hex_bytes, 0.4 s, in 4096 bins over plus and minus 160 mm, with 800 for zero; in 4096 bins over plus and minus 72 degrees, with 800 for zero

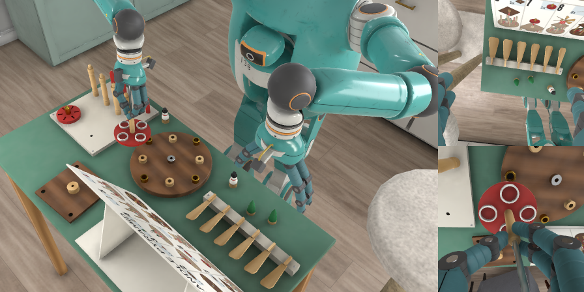R -197 820 838, -6 97 -23, 81 -9 -58, 2, tips 0 -10 145, 12 9 146, -12 8 146. L 128 668 506, 0 100 0, -78 0 62, 126, tips 0 75 145, 12 -74 147, -12 -74 147. Base. Camera 976, 3 75 66, 100 -4 0

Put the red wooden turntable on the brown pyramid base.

954C2D8DF7F98287F9FF5800800800800800800800800800800800800800800800000800800800800800800800800800800800800
